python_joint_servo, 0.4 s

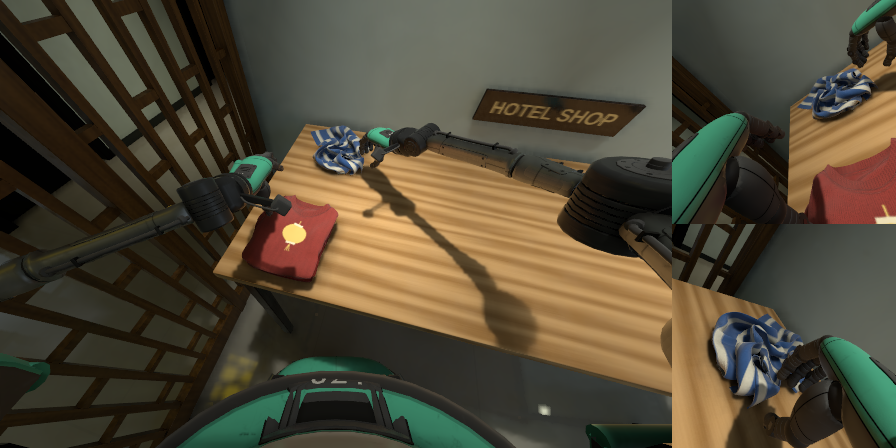R joints 80 30 -93 62 73 -18 12, 707 -103 880, 29 16 -94, 82 47 33, 39, tips 15 20 124, 21 74 125, 4 74 125, -13 74 121, -27 77 110. L joints 45 61 -59 129 8 -60 68, 505 149 944, 41 -5 -91, -90 13 -41, 96, tips 16 12 123, 21 -102 125, 4 -106 126, -13 -107 122, -28 -104 102. Torso joints 276. Base. Head 0 48. Camera 117 0 1322, 60 0 -80, 0 -100 0
right.servo_j([1.390, 0.527, -1.626, 1.082, 1.269, -0.315, 0.201])
right.gripper.move(0.039)
right.move_thumb(0.015, 0.020, 0.124)
right.move_index(0.021, 0.074, 0.125)
right.move_middle(0.004, 0.074, 0.125)
right.move_ring(-0.013, 0.074, 0.121)
right.move_little(-0.027, 0.077, 0.110)
left.servo_j([0.778, 1.057, -1.033, 2.254, 0.143, -1.049, 1.181])
left.gripper.move(0.096)
left.move_thumb(0.016, 0.012, 0.123)
left.move_index(0.021, -0.102, 0.125)
left.move_middle(0.004, -0.106, 0.126)
left.move_ring(-0.013, -0.107, 0.122)
left.move_little(-0.028, -0.104, 0.102)
torso.move(0.276)
base.move(0.000, 0.000, 0.000)
head.move(0.001, 0.839)

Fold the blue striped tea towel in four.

right.servo_j([1.315, 0.394, -1.526, 0.840, 1.647, -0.327, -0.364])
right.gripper.move(0.034)
right.move_thumb(0.015, 0.025, 0.124)
right.move_index(0.021, 0.072, 0.125)
right.move_middle(0.004, 0.071, 0.125)
right.move_ring(-0.013, 0.072, 0.121)
right.move_little(-0.027, 0.075, 0.109)
left.move_thumb(0.015, 0.012, 0.123)
left.move_index(0.021, -0.105, 0.125)
left.move_ring(-0.012, -0.107, 0.121)
left.move_little(-0.028, -0.104, 0.103)
